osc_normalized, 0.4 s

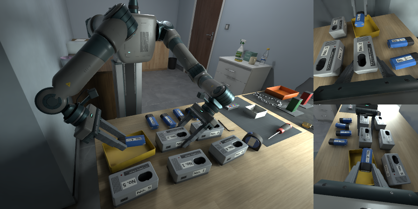R 689 -307 857, 18 65 -74, 96 -27 0, 44. L 730 -60 805, -10 -67 -73, -99 15 0, 75. Camera 1075 -406 1258, -73 45 -52, 49 87 6

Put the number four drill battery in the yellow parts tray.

[0.000, 0.002, -0.001, 0.011, -0.009, 0.001, 0.46, 0.003, -0.005, -0.008, 0.004, 0.003, 0.000, -0.47]
